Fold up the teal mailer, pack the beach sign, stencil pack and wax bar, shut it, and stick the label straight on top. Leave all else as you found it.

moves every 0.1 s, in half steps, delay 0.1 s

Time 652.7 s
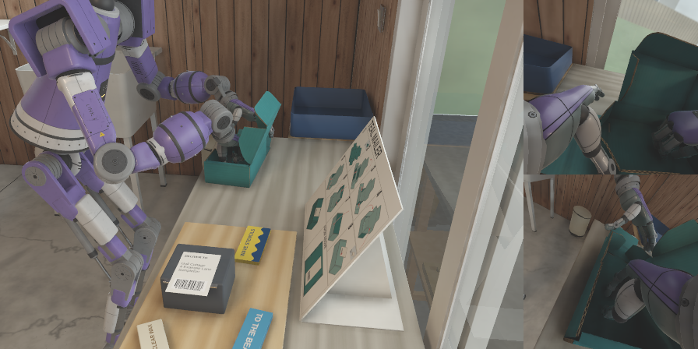C528 R475657554498600492539508592017t515529624i523560624m507563625r490540566e411623494 L488645595498570429400497500096t499531607i521371607m504370608r488369604e398625662

Ri501510502 L510450568568540482500t515505500
Ri501511503m500505502 L503440550568538482500t513504499
Ri501512503 L497458517553528485500t507502499
L493482490534518492500
Ri502513503m500505502 L495498483517510498500
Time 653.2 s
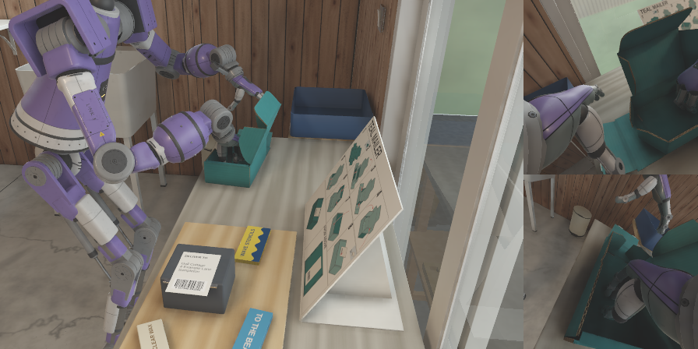C528 R475657554498600492539508592018t515529624i523561624m506564625r490540566e411623494 L488635609496597475405504530096t514536607i521370607m504370608r488369604e412608678

hold
Ri502514503 L501502499500500500500
L503502500
Ri502515503m500505503
Ri502516503 Lt500498502i500503503m500501501r500502501
Lt503492508i502508508m501507506r499519508
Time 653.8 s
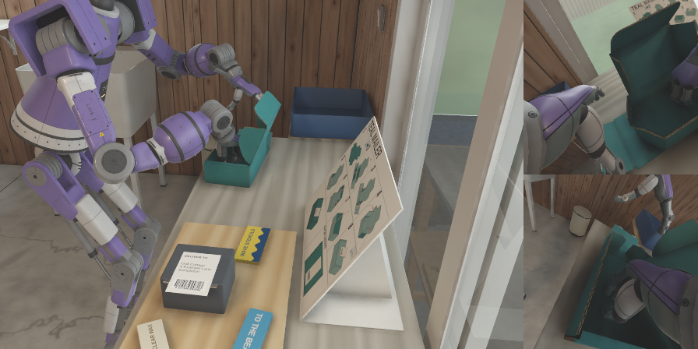C528 R475657554498600492539508592019t515529624i523562625m506564625r490540566e411623494 L488635608497598480405504532096t515536606i521370607m504370608r488369604e415609677

Ri502517503 Lt500485513i502515513m502515512r500566503
Lt499482513i502519513m502517513r501580476
Ri502518503 Lt502485508i501512507m502515510r503560453
Lt500491503i500510504m501510505
Ri502519503 Lm500506502
